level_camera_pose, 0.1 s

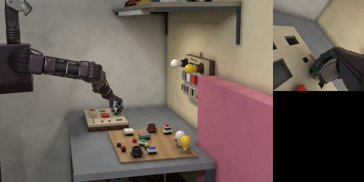R -119 510 2105, 5 100 4, 85 -6 53, 9, tips 12 27 104, 20 48 105, 4 48 105, -8 36 47, -19 35 43. Base. Camera 564, 0 18 98, 100 2 0
R470628776505600504585494553009t500500500i500500500m500500500r500500500l500500500 B500500500

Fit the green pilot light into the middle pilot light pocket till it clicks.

R469633775503600502585496553000t501509497i499496499m500495499r499500500l501500501
